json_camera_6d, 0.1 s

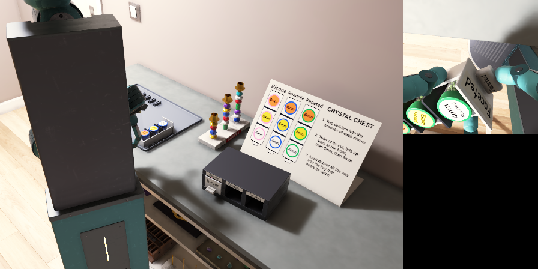R -285 27 1282, -23 78 59, 33 63 -70, 63, tips 0 -39 152, 34 20 152, -36 21 154. Base. Camera 1728, 3 -82 -57
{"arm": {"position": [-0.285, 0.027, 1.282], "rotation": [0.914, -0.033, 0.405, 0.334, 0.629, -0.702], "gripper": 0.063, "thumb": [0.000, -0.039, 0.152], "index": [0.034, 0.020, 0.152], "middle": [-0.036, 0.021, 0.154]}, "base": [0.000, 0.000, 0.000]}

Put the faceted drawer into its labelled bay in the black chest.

{"arm": {"position": [-0.285, 0.027, 1.282], "rotation": [0.913, -0.031, 0.406, 0.334, 0.630, -0.701], "gripper": 0.049, "thumb": [0.000, -0.026, 0.149], "index": [0.023, 0.013, 0.149], "middle": [-0.025, 0.014, 0.151]}, "base": [0.000, 0.000, -0.121]}
